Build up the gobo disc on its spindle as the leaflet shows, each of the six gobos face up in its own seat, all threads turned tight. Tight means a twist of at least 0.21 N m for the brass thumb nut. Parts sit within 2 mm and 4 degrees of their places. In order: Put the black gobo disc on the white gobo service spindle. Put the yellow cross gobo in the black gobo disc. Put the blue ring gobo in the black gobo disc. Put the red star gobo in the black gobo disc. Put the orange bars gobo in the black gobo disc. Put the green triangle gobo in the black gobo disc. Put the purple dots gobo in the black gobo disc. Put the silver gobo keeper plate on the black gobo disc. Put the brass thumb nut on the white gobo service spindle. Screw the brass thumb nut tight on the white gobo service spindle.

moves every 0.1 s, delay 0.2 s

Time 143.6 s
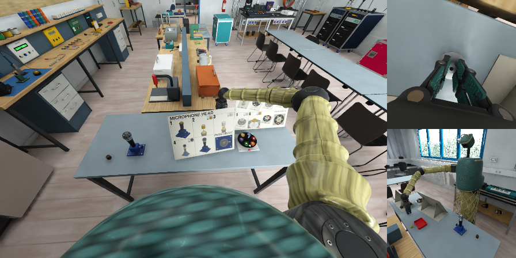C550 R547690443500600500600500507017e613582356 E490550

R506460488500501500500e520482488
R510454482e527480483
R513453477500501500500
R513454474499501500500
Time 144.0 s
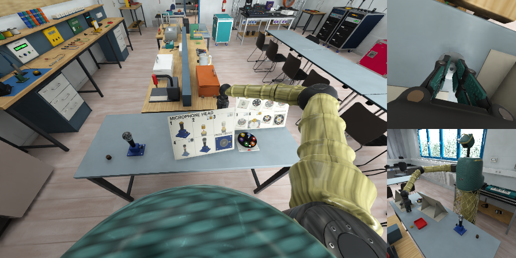C550 R549679440500600500600500506017e621576351 E490550

R515451475499501500500
R519455475
R526461475499501500500
R533473474
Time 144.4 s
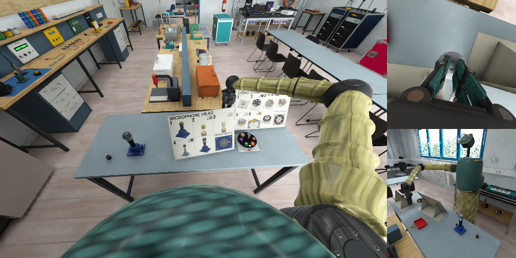C550 R557655428500600501600500504017e634565340 E490550

R539489472499501500500e534502464
R538504468
R533515462499499500500
R526521458499498500500
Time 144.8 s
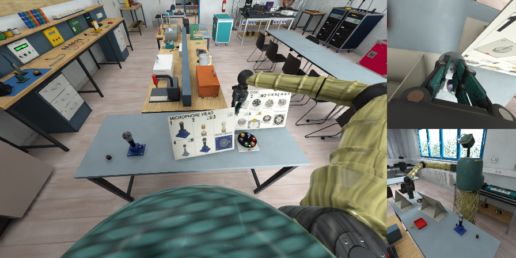C550 R571649418500600501600500503017e648564325 E490550

R521524455499498499500
R517523457
R515520462500498500500
R513517469
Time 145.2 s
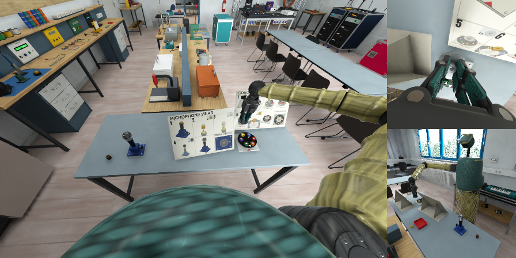C550 R583659397500600500600500506017e659568310 E490550

R510512476499499500500
R507509482
R505507487
R504506489500499500500
